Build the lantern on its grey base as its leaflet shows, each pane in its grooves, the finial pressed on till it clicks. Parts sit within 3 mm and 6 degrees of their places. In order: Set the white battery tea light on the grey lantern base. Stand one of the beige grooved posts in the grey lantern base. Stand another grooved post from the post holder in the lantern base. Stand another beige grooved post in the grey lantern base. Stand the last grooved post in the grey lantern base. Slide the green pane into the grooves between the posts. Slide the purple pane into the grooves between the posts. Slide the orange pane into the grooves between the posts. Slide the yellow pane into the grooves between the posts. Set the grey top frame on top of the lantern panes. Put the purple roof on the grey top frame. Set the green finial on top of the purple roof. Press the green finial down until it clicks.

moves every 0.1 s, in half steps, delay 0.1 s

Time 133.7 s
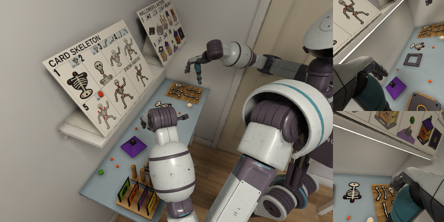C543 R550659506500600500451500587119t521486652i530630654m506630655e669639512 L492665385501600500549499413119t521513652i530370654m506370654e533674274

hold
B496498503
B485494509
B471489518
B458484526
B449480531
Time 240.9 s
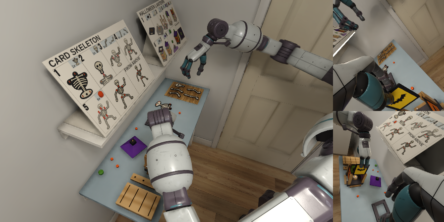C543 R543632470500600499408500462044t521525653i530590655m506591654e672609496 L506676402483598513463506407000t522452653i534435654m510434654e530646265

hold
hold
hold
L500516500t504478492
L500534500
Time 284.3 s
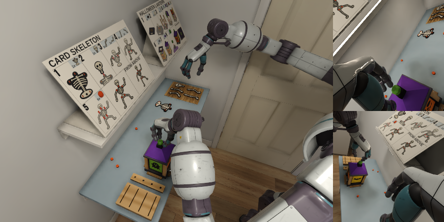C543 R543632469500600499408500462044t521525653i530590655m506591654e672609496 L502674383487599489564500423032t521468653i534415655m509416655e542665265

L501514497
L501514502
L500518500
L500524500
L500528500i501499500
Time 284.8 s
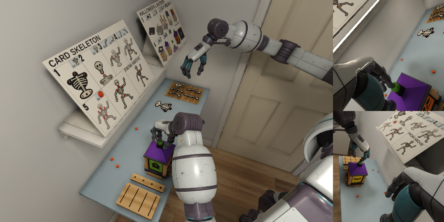C543 R543632470500600499408500462044t521525653i530590655m506591654e672609496 L502675383486599491564502423031t521468653i533417654m509416655e543666263

L499528498
Li501498501
hold
Li501497502
Li502497502
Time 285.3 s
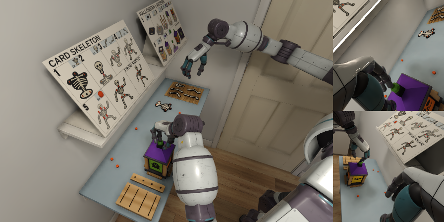C543 R543632469500600499408500462044t521525653i530590655m506591654e672610496 L502676383485599492564503423031t521468653i533417654m509416655e544667263

Li502496502
L502524499t500501500i502495502m500499500
L502508499t500505500i502490502m500495500
L499488498t500508500i502486502m500492500
L499462494t500507500i501485501m500493500
L500440484i500492500
L504450453t500502500i499501499
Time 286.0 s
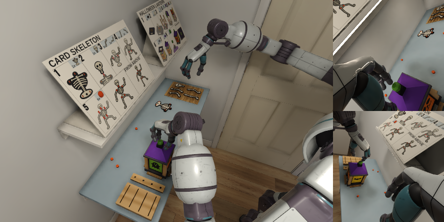C543 R542632470500600499408500462044t521525653i530590655m506591654e672609496 L502670382486599490564501423050t521476653i535402656m509408655e541663263

L505474420i499505499e534490440
L504490399e563526438
L503498393e578540443
L501504398e577536446
L501502406e571526455
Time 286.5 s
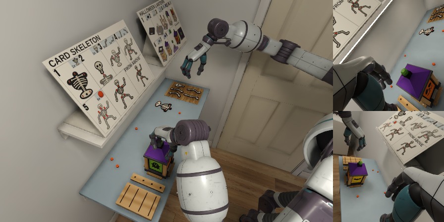C543 R543632469500600499408500462044t521525653i530590655m506591654e672609496 L503665359486599490564501423050t521477653i534406655m509407655e557668248

L501502425
L501500443
L501502467
hold
hold
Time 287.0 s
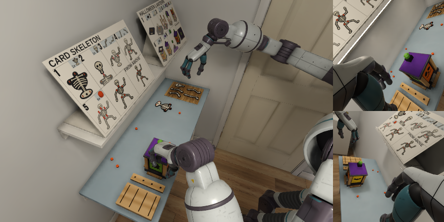C543 R543632469500600499408500462044t521525653i530590655m506591654e672609496 L503665343487599490564501423050t521477653i534406655m509407655e567672243

hold
L500502500
hold
hold
hold
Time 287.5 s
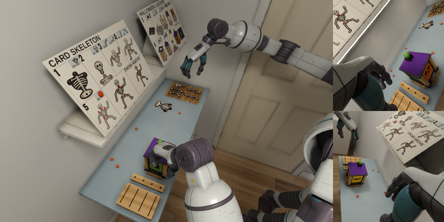C543 R543632469500600499408500462044t521525653i530590655m506591654e672609496 L503665343487599489564500423050t521477653i534406655m509407655e567672243

hold
hold
hold
hold
hold
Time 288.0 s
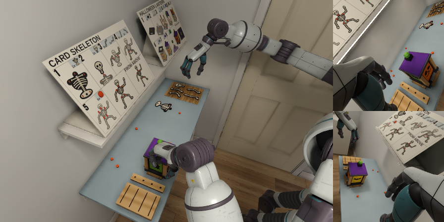C543 R543632470500600499408500462044t521525653i530590655m506591654e672609496 L503665343487599489564500423050t521477653i534406655m509407655e567672243

done
